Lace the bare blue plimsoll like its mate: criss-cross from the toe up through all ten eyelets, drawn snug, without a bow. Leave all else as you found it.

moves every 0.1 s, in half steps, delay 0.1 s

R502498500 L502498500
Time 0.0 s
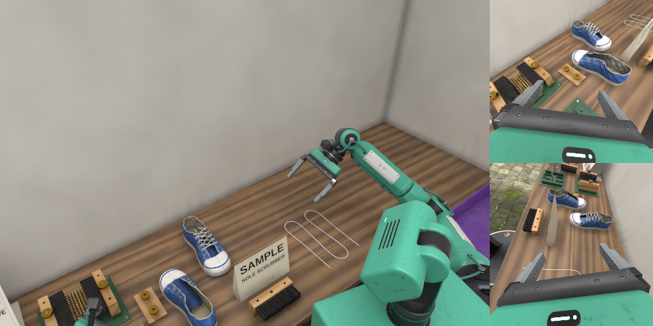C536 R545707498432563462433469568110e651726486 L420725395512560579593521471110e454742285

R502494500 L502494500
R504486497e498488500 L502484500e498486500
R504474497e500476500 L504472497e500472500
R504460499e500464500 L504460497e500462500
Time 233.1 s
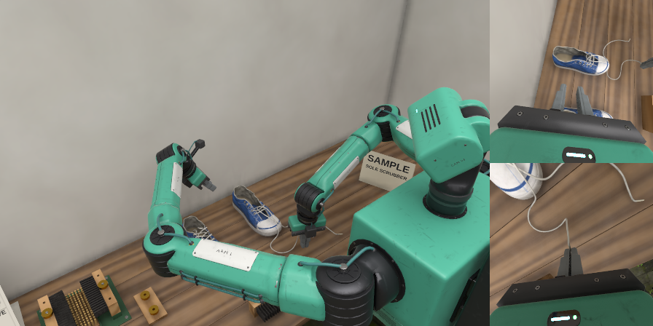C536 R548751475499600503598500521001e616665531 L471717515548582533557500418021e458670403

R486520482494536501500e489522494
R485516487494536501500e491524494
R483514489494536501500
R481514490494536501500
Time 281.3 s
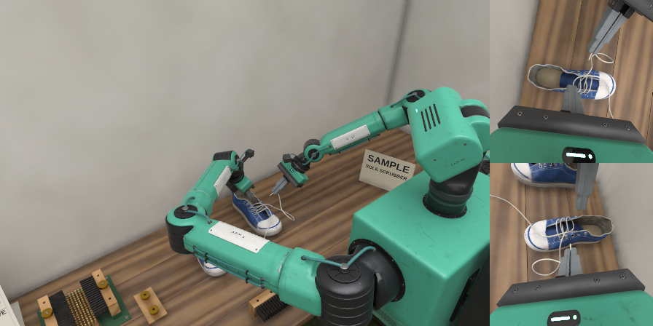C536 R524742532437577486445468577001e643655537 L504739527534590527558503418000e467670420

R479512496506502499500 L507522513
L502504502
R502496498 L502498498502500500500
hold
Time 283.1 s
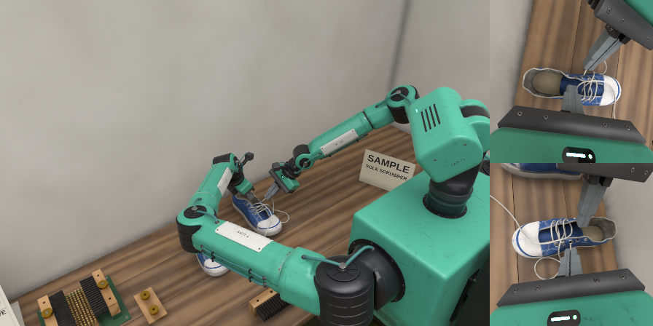C536 R519746531441581493444466576001e630651535 L504744530537590525557500418000e472676425

R495502497
R493502495498498502500
R493504495499498504500
R492508493497498505500
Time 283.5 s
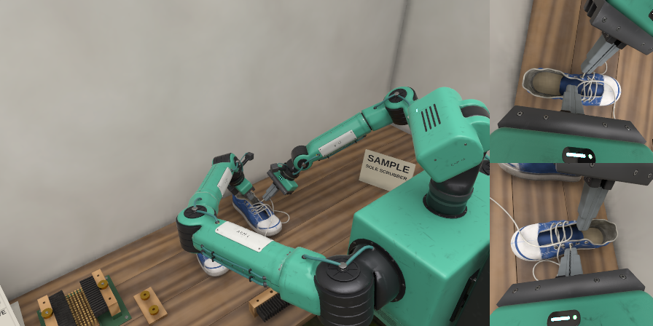C536 R517747531441580492444466576001e628652534 L505744530537590525557500418000e472676425

R490506492495498507500
R492506493497498505500
R495502495498498502500
R497500496498500502500
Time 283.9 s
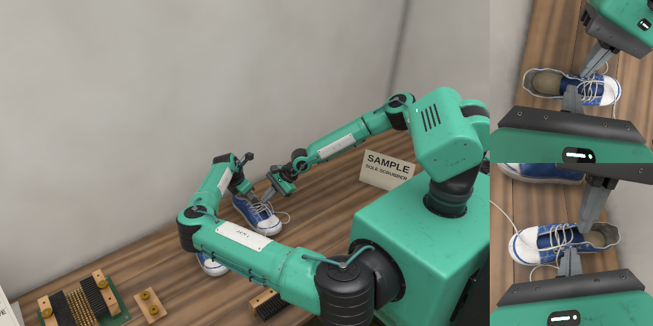C536 R515749530438578489444466576001e629657535 L505744530537590525557500418000e472676425

hold
hold
hold
hold
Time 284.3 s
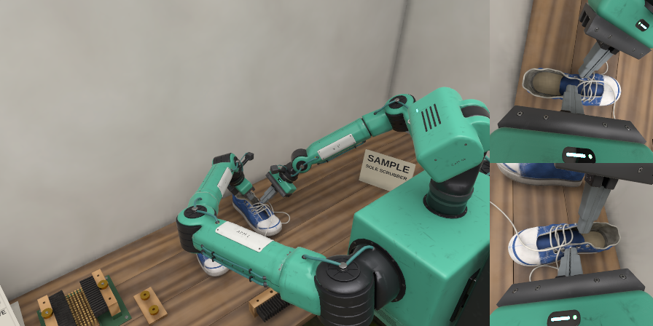C536 R515749530437577489445466576001e630659535 L505744530537590525557500418000e472676425

hold
hold
hold
hold
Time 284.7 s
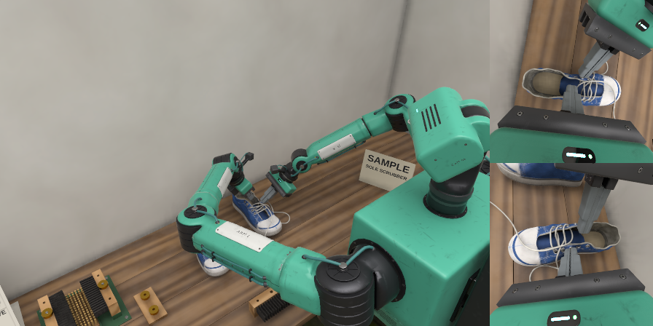C536 R515749530437577489445466576001e630659535 L505744530537590525557500418000e472676425

hold
hold
hold
hold
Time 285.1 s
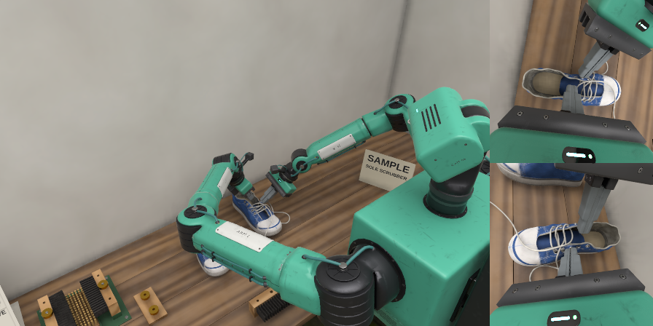C536 R515749530437577489445466576001e630659535 L505744530537590525557500418000e472676425

hold
hold
hold
hold
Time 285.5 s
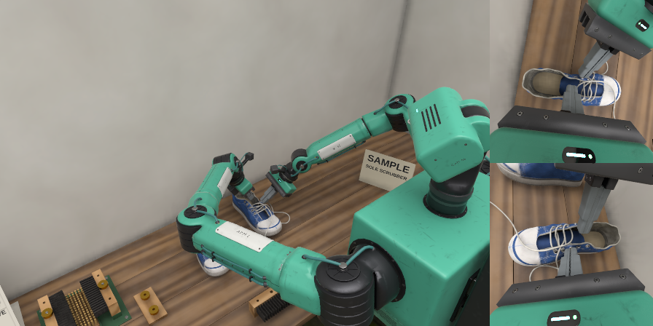C536 R515749530437577489445466576001e630659535 L505744530537590525557500418000e472676425

hold
hold
hold
L501508504492500510500
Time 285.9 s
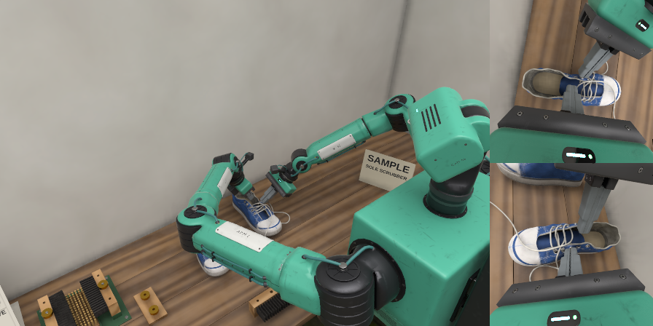C536 R515749530437577489445466576001e630659535 L505744530537590525557500418000e472676425

L500520508484498522500
L504530509481498526500
L505534503483498526500
L510530490488500519500
